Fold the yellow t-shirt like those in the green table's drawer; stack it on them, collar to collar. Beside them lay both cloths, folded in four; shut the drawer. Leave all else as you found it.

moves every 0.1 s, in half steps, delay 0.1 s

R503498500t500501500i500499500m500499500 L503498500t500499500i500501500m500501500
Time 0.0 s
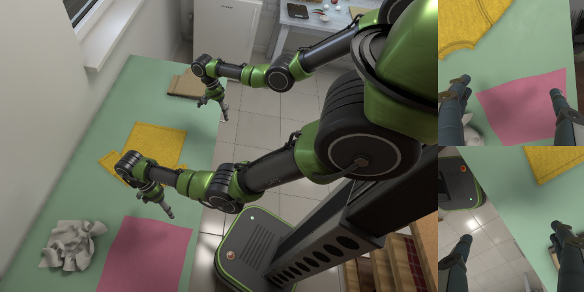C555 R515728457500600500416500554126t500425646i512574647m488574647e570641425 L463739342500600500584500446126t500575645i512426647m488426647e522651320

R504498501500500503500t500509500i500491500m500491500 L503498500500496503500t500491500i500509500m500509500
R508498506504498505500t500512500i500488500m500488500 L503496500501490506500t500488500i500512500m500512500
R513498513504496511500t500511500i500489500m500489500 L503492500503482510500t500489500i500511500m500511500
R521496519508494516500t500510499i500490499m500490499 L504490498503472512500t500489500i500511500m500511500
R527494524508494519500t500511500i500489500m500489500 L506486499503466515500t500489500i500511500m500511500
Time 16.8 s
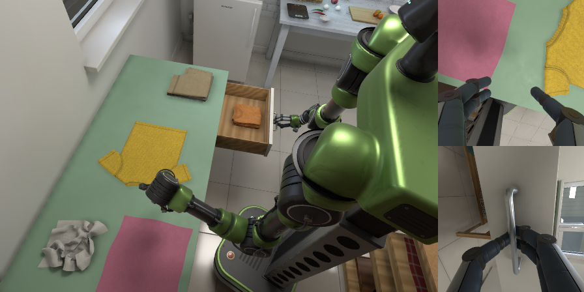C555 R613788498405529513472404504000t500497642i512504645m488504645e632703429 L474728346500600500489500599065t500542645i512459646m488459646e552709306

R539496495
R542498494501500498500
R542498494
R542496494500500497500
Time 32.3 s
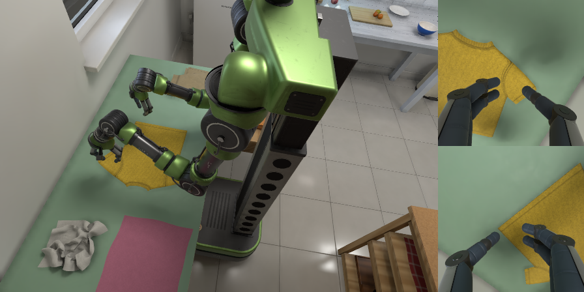C555 R431736461500600500572500430037t500473646i512526647m488527647e526708455 L409736391501600500400501495036t500527646i512474647m488474647e501707356

hold
hold
R498504496t500503499i500498499m500498499 L496504505500502500500t500498499i500502499m500502499
R492512497500498500500t500508498i500494499m500494499 L486510512t500493498i500506499m500506499
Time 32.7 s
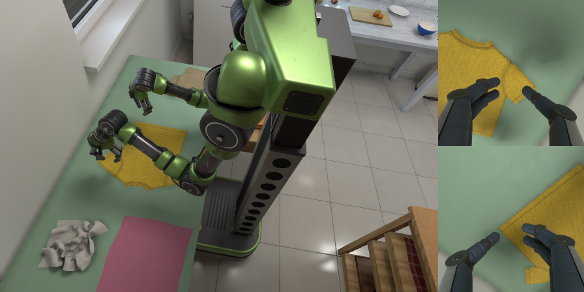C555 R431736461500600500572500430037t500473646i512526647m488527647e526708455 L409736391501600500400501495036t500527646i512474647m488474647e501707356

R485524493500496500500t500503499i500497499m500497499 L476520522500506500500t500497499i500502499m500502499
R482532491500494500500t500507498i500494499m500494499 L468528528500506500500t500493498i500505499m500505499
R481538488500492500500t500497501i500501500m500501500 L466532532502508501500t500502502i500499501m500499501
R481540488500492500500i500502501 L464536533502508501500t500503501
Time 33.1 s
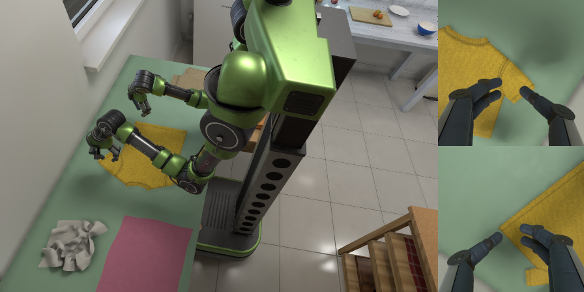C555 R429740460500600500573500432026t500479644i512522646m488522646e524708455 L405740394501600500400501498027t500521644i512478646m488478646e497706358

R483542489500492500500 L467538530500508503500i500498501m500498501
R483542489500494500500 L468538528500510503500
R485542491500494503500 L472540524
R486542492500494503500 L475540523502510501500
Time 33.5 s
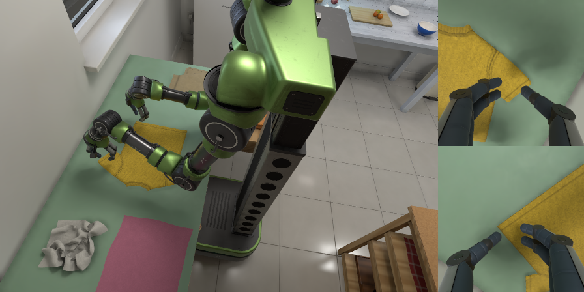C555 R426747458501600500576499435032t500475645i512524647m488524646e523708455 L400746399500600500400501502032t500525645i512476647m488476647e493704361

R489542494500494503500m500500501 L481542518500508500500
R494542495500494500500 L485544516500508500500
R497540498 L490544510
R501536498 L496544505
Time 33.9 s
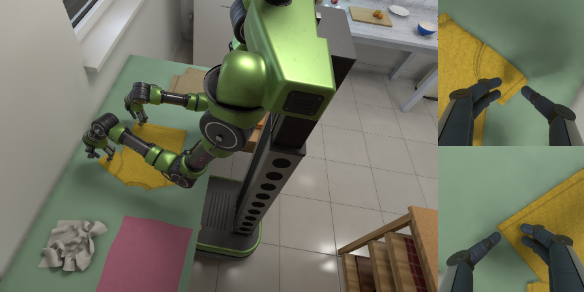C555 R424754457500600500578500438032t500475645i512524647m488524647e523708455 L396753402501600500400501507032t500525645i512476647m488476647e490703362

R502530501 L500536500
R503522500 L503528500
hold
R501506498 L503508500
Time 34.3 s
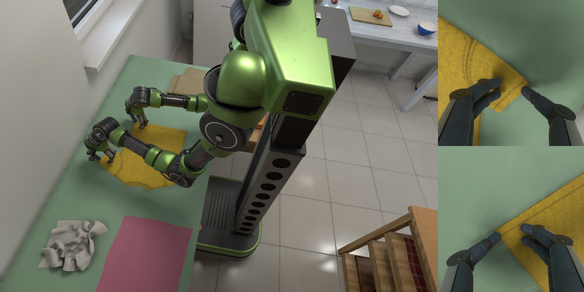C555 R424759457500600500578500438032t500475645i512524647m488524647e524708455 L396759402500600500400500507032t500525645i512476647m488476647e490703362

hold
hold
Rm500501500
hold
Lt500499501i500499500
R502504501m500501500 L501504498m500499500
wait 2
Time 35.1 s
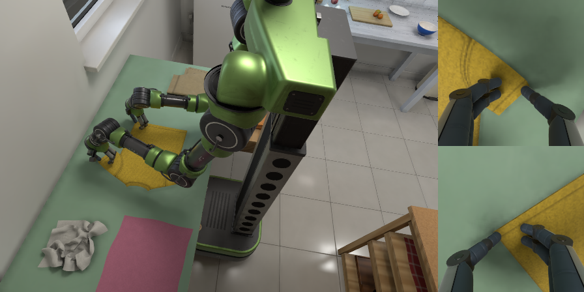C555 R424759457500600500579500438032t500475645i512524647m488524646e523708455 L396759402500600500400500507032t500525646i512476647m488476647e490703362

L503504500500500500500
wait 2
R504504498t500503500i500497500m500498500 L506504499t500496499i500502500m500502500
R505504496t500512497i500491498m500491498 L507504498t500490497i500507498m500507498
R506504495t500521492i500484495m500484495 L508504499t500482493i500513496m500514496
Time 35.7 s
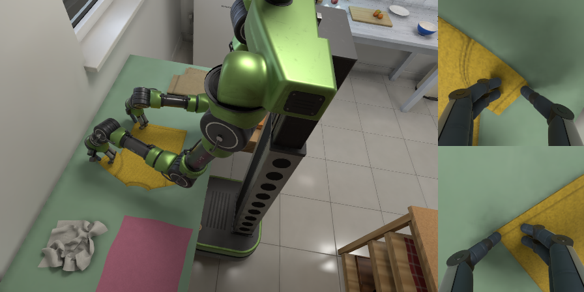C555 R424759457500600500578500438030t500476645i512523646m488523646e524708455 L396759402500600500400500507030t500523645i512476646m488476647e491703362

R506502495t500525489i500480493m500480493 L508504499t500475489i500520493m500520493
R506500495t500519491i500483494m500483494 L508502499t500479490i500517494m500517494
R508498496t500511495i500488496m500488496 L508498499t500486494i500513496m500513496
R509498495t500509497i500490497m500490497 L508496499t500491497i500510497
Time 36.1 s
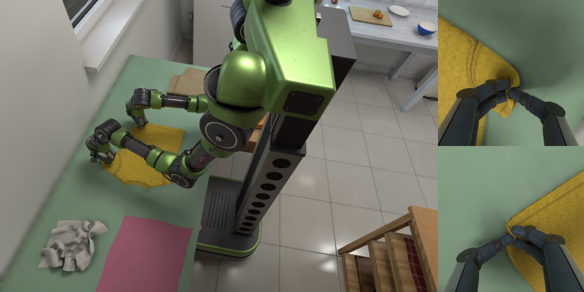C555 R425760456500600500578500438000t500495638i512509642m488508642e524708455 L397760402500600500400500507000t500503638i512491642m488491642e492704362

Ri500490497 L508498499m500510497
R506500495t500511495i500489496m500489496 L508498499t500489496i500511496m500511496
R506500495t500512495i500488496m500488496 L508500499i500512495m500512495
R508500493t500512494i500488495m500488495 L508498499t500488494i500513495m500513495
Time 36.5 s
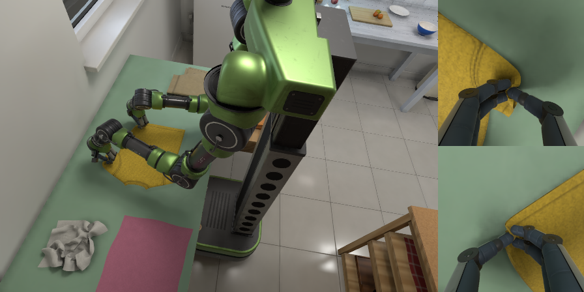C555 R425760456500600500578500438000t500495639i512508643m488508643e525708455 L398760402500600500400500507000t500503639i512491643m488491644e493704361

R509498495t500513494i500487495m500487495 L508500499t500488494
Rt500514493i500487494 L508500499t500487493i500514494m500514494
L506500499
Ri500487494m500486494 Lt500487493
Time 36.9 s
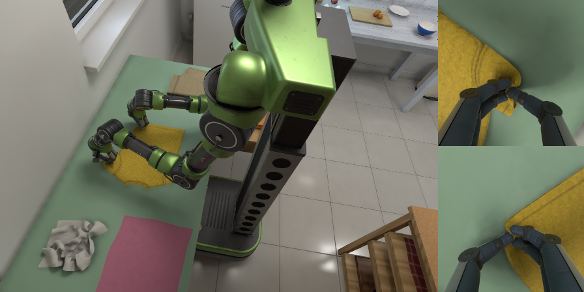C555 R426760455500600500578500438000t500495640i512507644m488507644e526708455 L399760402500600500400500507000t500503640i512492644m488491644e493704361

hold
Ri500486494 Lm500514494
Rt500515492 Li500514494
Lt500486493
hold
Ri500486493m500486493 Lm500514493
Li500515493m500515493
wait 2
Lt500485492
R501498498 L504492498
R503494500 L506480499
R504490498500498503500 L510468497500500503500
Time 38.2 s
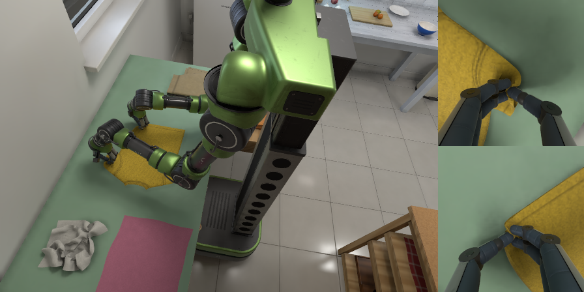C555 R426760455500600500578500438000t500495641i512507644m488507644e526709455 L399759402500600500400500507000t500503641i512492645m488491645e494705361

R506486499502498504500 L514460498
R508484499504496505500 L521458496501500506500
R511484499504494508500 L526458495500500507500
R512486497504492508500 L535460494501500508500
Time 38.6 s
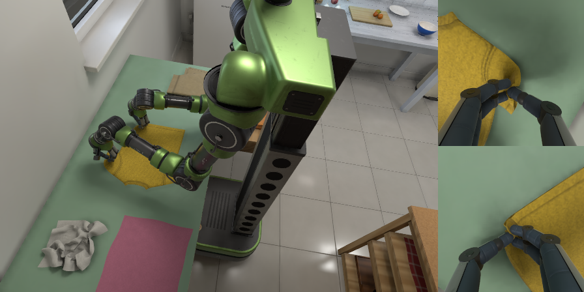C555 R427758455498600501580503439000t500495641i512507644m488507644e528709455 L402753402498600500400498507000t500503641i512491645m488491645e497706360

R515486497505492509500 L540462493501498508500
R515484497507490510500 L546466493500498510500
R518484496506490512500 L549468492500498513500
R518486496507488513500 L553472490500500513500
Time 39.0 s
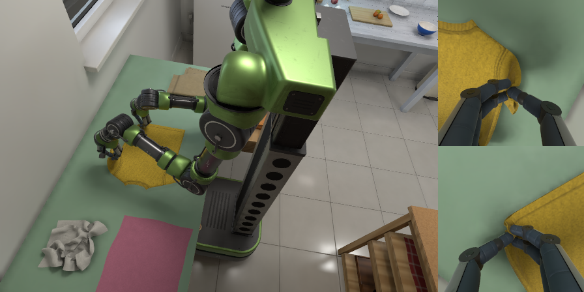C555 R429755454492600504582509444000t500495641i512507644m488507644e534709456 L408747400492600500401492506000t500503641i512491645m488491645e504707356

R520488497507488513500 L557474488500500513500
R521490496509488515500 L560478488502500514500
R521490496508486516500 L561482489502498514500
R521490496508486516500 L563486490501498516500
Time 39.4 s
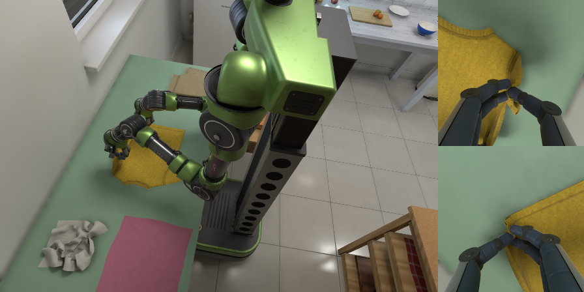C555 R432754454484598508585518450000t500495641i512507644m488507644e541709457 L417744399484599501401484506000t500503641i512492645m488491645e514709351

R524492495508486516500 L564490489501498516500
R522494497508486516500 L564494489501498516500
R522496497508486516500 L563500488502498514500
R521498496507486513500 L560506488500498513500
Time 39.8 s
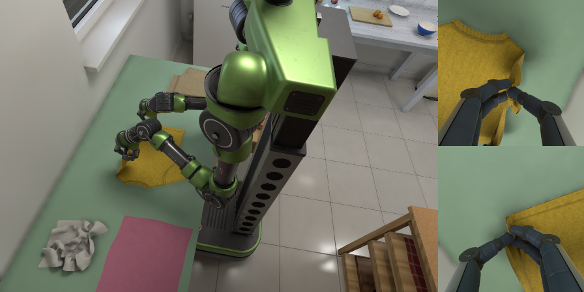C555 R435753454475596510586527458000t500495641i512507644m488507644e549708459 L427742397476597501403476505000t500503641i512492645m488491645e524709344

R521500496507488513500 L559510489500500513500
R518500496507488513500 L555514491500500513500
R518502496507490513500 L552518492500500513500
R518502496506490512500 L546522493501498511500
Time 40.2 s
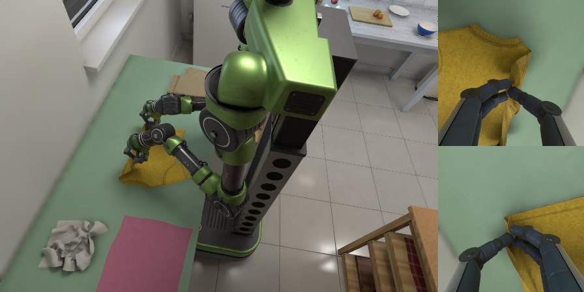C555 R438753453467594512587535465000t500495641i512507644m488507644e555707461 L435745396469595501405469505000t500503641i512492645m488491645e532708336

R515504497504492511500 L542526492500498510500
R514506498504492508500 L535530494501500508500
R511508499504494508500 L529532495501500506500
R508510499504494505500 L524534495501500506500
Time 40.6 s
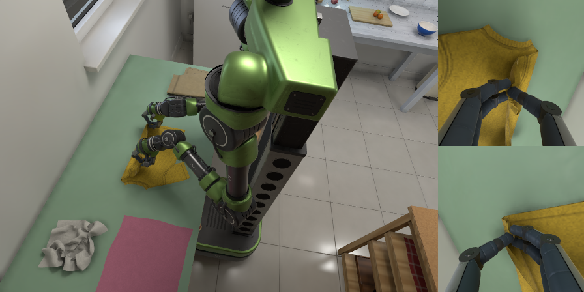C555 R440753453462591513586540470000t500495641i512507644m488507644e560706462 L441749395464593502407464504000t500503641i512492645m488491645e536706330

R506510499 L515536497
R503508500 L511532499
L506520499
hold
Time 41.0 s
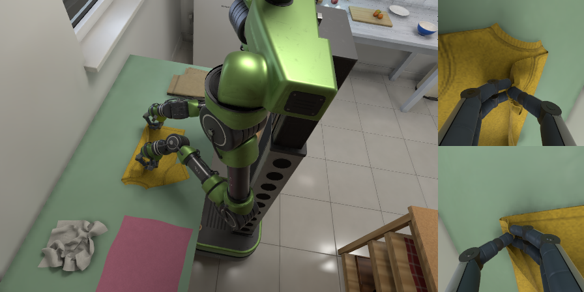C555 R440755453460591513586542471000t500495641i512507644m488507644e561706463 L443754394463593502407463504000t500503641i512492645m488491645e536706328

hold
hold
R512498497496500492500t500515492 L516500499499500492500
R522498494493500482500t500509496i500491496m500491496 L528500499499500482500t500492496i500510496m500510496
R526500492491500473500t500497502i500501500m500501500 L533502500499500474500t500504502i500501500m500501500
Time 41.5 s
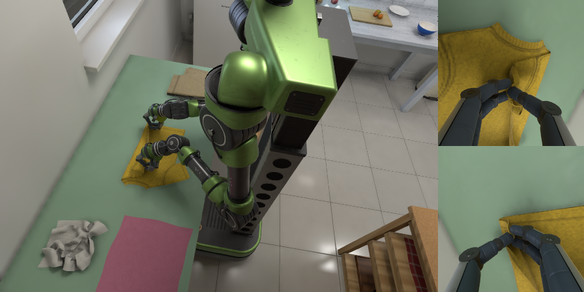C555 R441755453462592513587540471000t500495641i512507644m488507644e561706463 L444755394464593501407464504000t500503641i512492645m488491645e536705328

R524502495490500470500t500488504i500509502m500508502 L531504499499500472500t500513505i500493502m500493502
R521504496490500467500t500484505i500512502m500512502 L526506499500500470500t500517505i500489502m500489502
R521504496489500469500t500487504i500510502m500509502 L524506498499500469500i500491502m500491502
R521504496489500469500t500491501i500509501m500509501 L524506498499500469500t500510501i500491501m500491501
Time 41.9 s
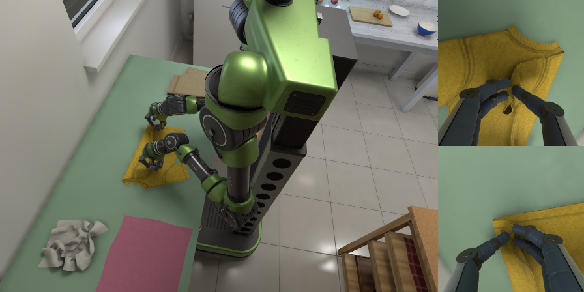C555 R445756452477597508592524469014t500484645i512515646m488515646e558707461 L449755394479598501402479504014t500516645i512485646m488485646e536706330

R520504497489500469500t500496500i500504500m500504500 L525504497498500470500t500504500i500497500m500497500
R521504499490500467500t500495500i500506500m500506500 L527504498498500470500t500505500i500494500m500494500
R520502497490500467500i500504500 L528502496498500470500
R520500497490498470500 L525500497499500472500
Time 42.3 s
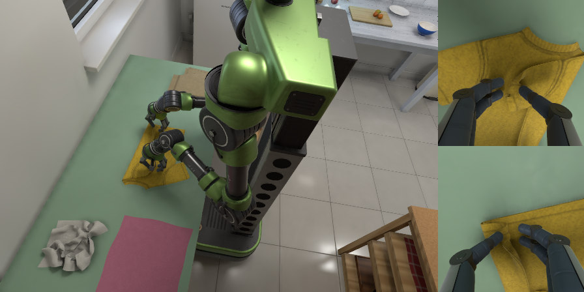C555 R449757451494600502595506468028t500477646i512522647m488522647e553708459 L453756394496600500400496504027t500523646i512479647m488479647e534707333

R518496499491498473500 L524498498501500473500
R517496501493500480500 L522498497500500480500
R518496499 L525498497
R520498500 L525498497
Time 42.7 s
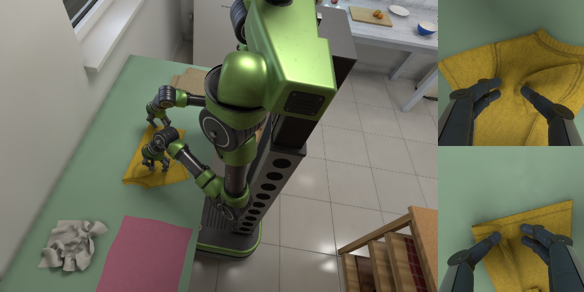C555 R452756451509600497595491469032t500475646i512524647m488524647e549708458 L457756393509600500401509504032t500525646i512476647m488476647e533707335

R521498499 L528498496
R521498499 L528498496
R521500499 L528498496
R521500499 L528500496
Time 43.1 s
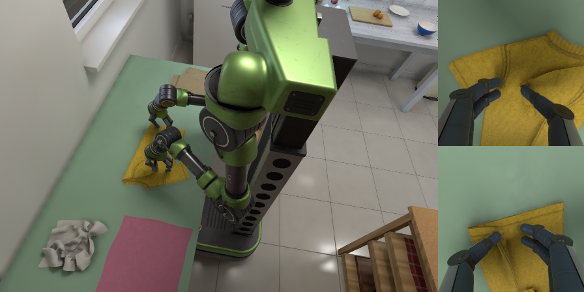C555 R455756451510599496594489469032t500475646i512524647m488524647e551708458 L461756393510599500401510504032t500525646i512476647m488476647e535707332

R523498500 L527498498
R524490498500500503500 L527490498500498503500
R527478498502500504500 L525478497501496506500
R534464496504500508500 L528464496501492508500
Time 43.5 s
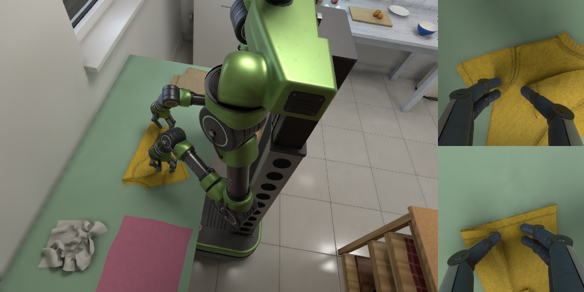C555 R458756451509600497594490468032t500475646i512524647m488524647e555707459 L465756392510600500401510503032t500525646i512476647m488476647e537706329

R540452493504500511500 L532452494499490512500
R543448493503500512500 L534450496499488512500
R540450493503500512500 L531452496499488512500
R534460496503500510500 L525460497500490510500
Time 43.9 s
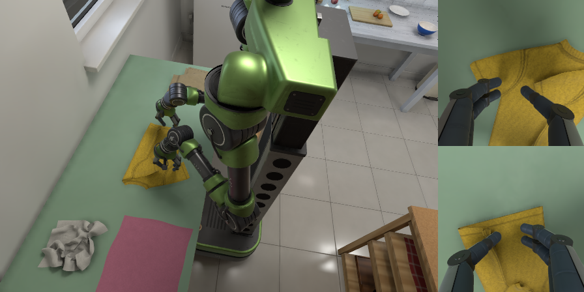C555 R464749450504600499595496468032t500475646i512524647m488524647e563705462 L470749392504600500400504498032t500525646i512476647m488476647e537704324

R525470497 L520470497500492507500
L511480499
R508492499
R503496500 L503496500
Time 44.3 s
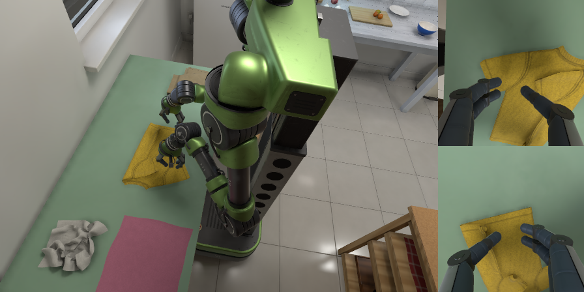C555 R468744449500600500595500468032t500475646i512524647m488524647e567704463 L473744391500600500400500494032t500525646i512476647m488476647e536704321

hold
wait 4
L500502500
hold
hold
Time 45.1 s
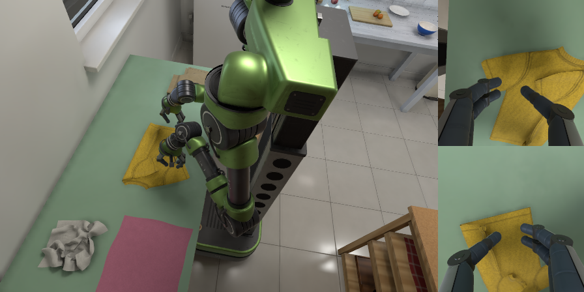C555 R468744449500600500595500468032t500475646i512524647m488524647e567704463 L473744391500600500400500494032t500525646i512476647m488476647e536704321

L502500501
hold
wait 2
R507506500502498501500t500503499i500498499m500498499 L510504497t500499500i500501500m500501500
R513514500502496501500t500509497i500494498m500494498 L518510493500498500500
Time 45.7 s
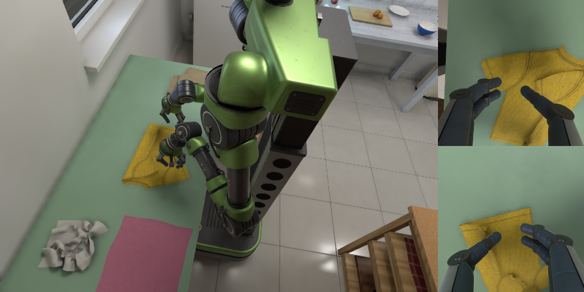C555 R468744449500600500595500468031t500475646i512524647m488524647e567704463 L473744391500600500400500494032t500525646i512476647m488476647e536704321

R524524498500492500500t500503499i500498500m500498500 L530522490500496500500
R530532498500490500500t500508498i500494499m500494499 L539530489
R532536497500490500500t500497501i500501501m500501501 L543536490500496500500
R531540499500490500500t500503500i500498500m500498500 L541538489500494500500
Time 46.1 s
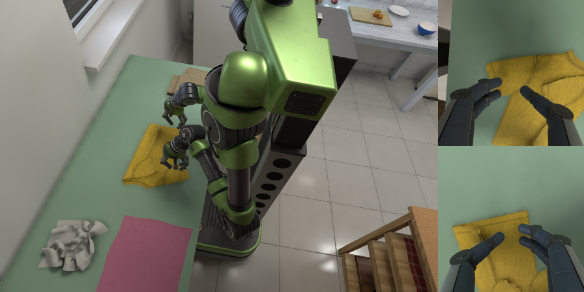C555 R472748449500600500596500473020t500482644i512519646m488519646e572702465 L478748390500600500400500492030t500524646i512477647m488477647e536702316

R526542499500490500500t500496502i500502501m500502501 L536540490
R520544500500490500500t500497501 L530542490500494500500
R513542500 L522544494
R507540500 L512542497
